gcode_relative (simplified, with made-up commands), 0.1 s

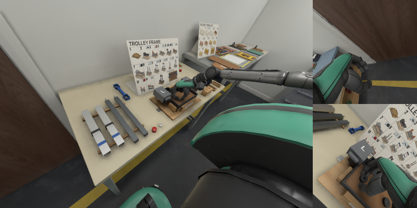R 390 -495 826, 0 1 -100, 97 24 0, 22, tips 15 28 124, 24 66 126, 6 66 126, -10 40 66, -21 39 60. L 391 497 929, 0 0 -100, -90 -44 0, 31, tips 15 -24 125, 24 -70 125, 6 -70 125, -10 -40 66, -21 -39 60. Base. Head -42 34. Camera 169 -59 1199, 46 -55 -69, -65 -74 16

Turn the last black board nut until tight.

T1 G91 G1 X-0.3 Y-0.4 Z-0.3 A0.2 B-0.1 C-5.7 S4.5
T1 M100 (thumb) 1.0 8.0 -2.0
T1 M100 (index) 0.0 -4.4 -1.1
T1 M100 (middle) 0.0 -3.3 -1.9
T1 M100 (ring) 0.0 0.0 -2.2
T1 M100 (little) -0.6 0.3 -1.3
T2 G91 G1 X0.0 Y0.0 Z0.0 A0.0 B0.0 C0.0 S30.8
